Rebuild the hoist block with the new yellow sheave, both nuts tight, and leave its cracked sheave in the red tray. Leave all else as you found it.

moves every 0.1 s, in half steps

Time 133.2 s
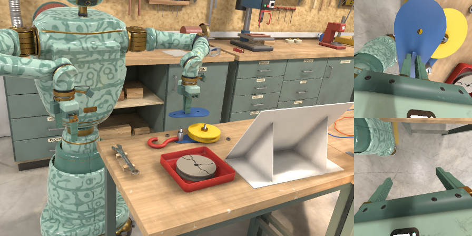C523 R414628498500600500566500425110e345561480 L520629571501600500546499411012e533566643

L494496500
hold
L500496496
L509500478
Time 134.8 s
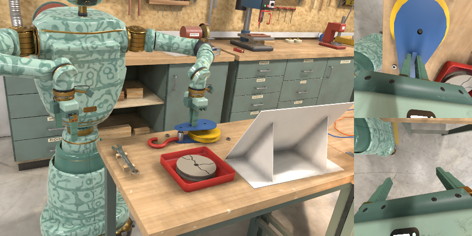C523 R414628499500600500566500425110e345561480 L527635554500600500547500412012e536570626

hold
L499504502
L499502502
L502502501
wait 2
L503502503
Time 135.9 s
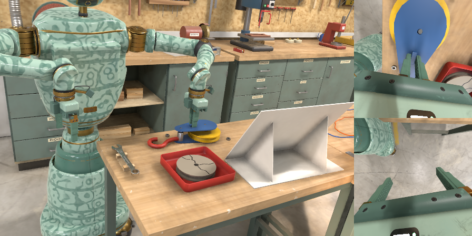C523 R414628498500600500566500425110e345561480 L528636554500600500547500412012e536570626

hold
hold
L494496500
L494496498
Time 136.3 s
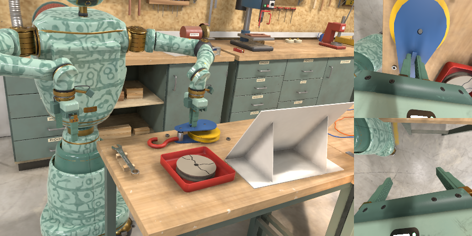C523 R414628498500600500566500425110e345561480 L527636554500600500547500412012e536570626

hold
L497494497
L500494496
hold
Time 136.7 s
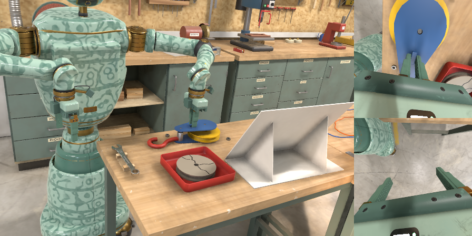C523 R414628499500600500566500425110e345561480 L527636554500600500547500412012e536570625

L500494500
hold
L499494502
L497496501
L497498501
L497500501
L497500501
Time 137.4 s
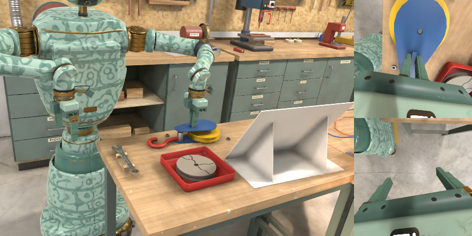C523 R414628498500600500566500425110e345561480 L527636554500600500547500412012e536570626

L497500501
hold
hold
hold
L500502500
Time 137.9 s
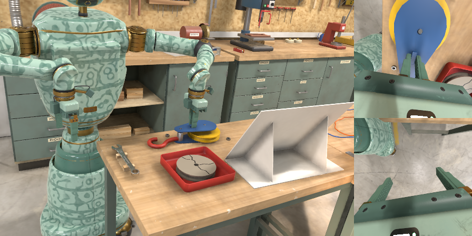C523 R414628498500600500566500425110e345561480 L527637554500600500547500412012e536570626

L500508500
L497510501
L497508501
hold
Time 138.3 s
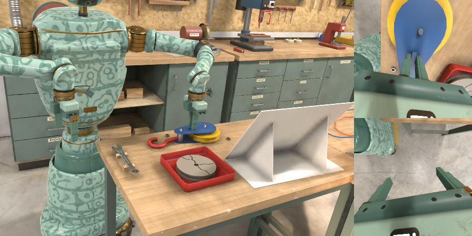C523 R414628498500600500566500425110e345561480 L527639554500600500547500412012e535571625

hold
hold
L500500500500500500517
hold
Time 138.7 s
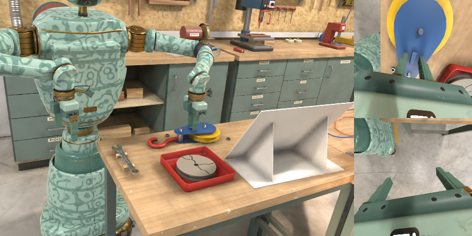C523 R414628498500600500566500425110e345561480 L527640554500600500547500412029e535571625

L499500502
hold
L497488501500504500500
L496468500500512500500
L491462501500532500500
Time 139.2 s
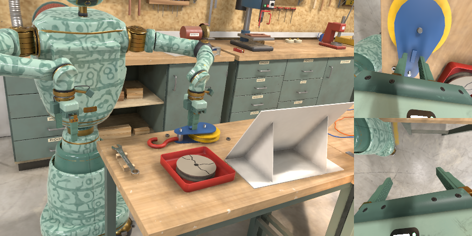C523 R414628498500600500566500425110e345561480 L527637554500600500543500410029e536570625

L482474502500556500500
L475490503500574500500
L473498503500584500500
L473500503500586500500
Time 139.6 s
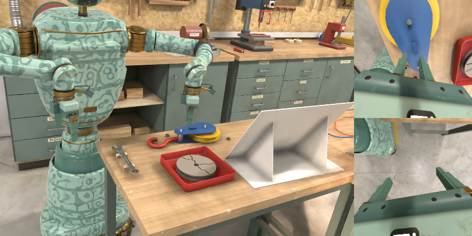C523 R414628498500600500566500425110e345561480 L523634554500600500495500400029e536570626

L473500503500586500500
L473500503500586500500
L473500503500584500500
L473500503500584500500e500500494
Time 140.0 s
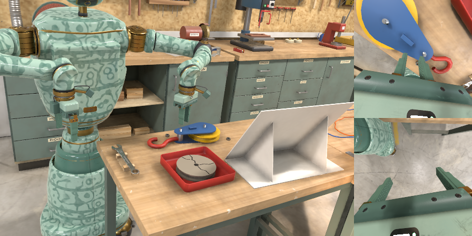C523 R414628498500600500566500425110e345561480 L517634554500600500437500422029e535572625

L471500502500586500500
L471500502500586500500
L473500503500586500500
L473500503500586500500
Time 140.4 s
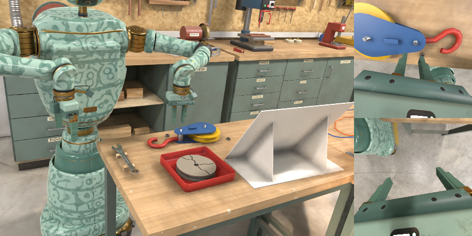C523 R414628498500600500566500425110e345561480 L511634555500600500403500474029e535573624

L473500503502584501500
L473498503500584500500
L473500503500586500500
L473500503500586500500
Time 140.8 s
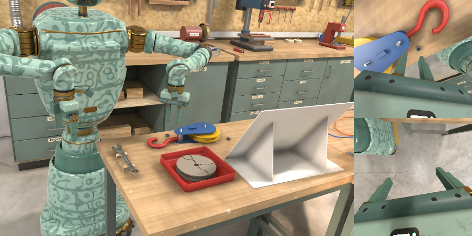C523 R414628498500600500566500425110e345561480 L506634555500600500407500536029e535575622

L473500503500586500500
L480500503500566500500
L491500501500532500500
hold
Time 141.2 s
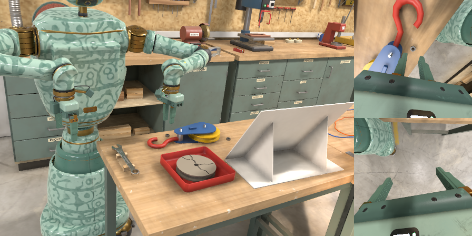C523 R414628498500600500566500425110e345561480 L502634555500600500432500573029e535577621

hold
L497498501500500500500
L499516502
L501546503
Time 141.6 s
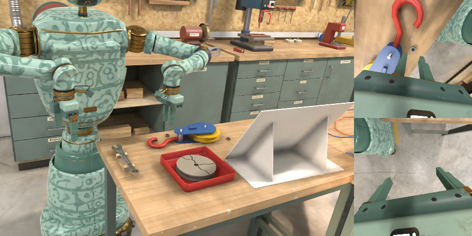C523 R414628498500600500566500425110e345561480 L502635555500600500432500574029e535577621

L501564503
L500560500
L500548500
L499538502
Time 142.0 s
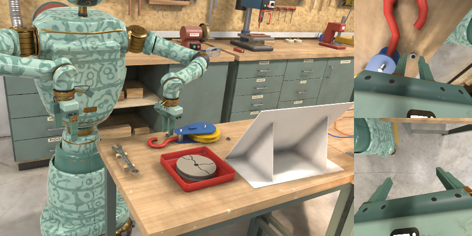C523 R414628498500600500566500425110e345561480 L502649555500600500432500574029e533583620

L499526502
L499512502
hold
hold
hold
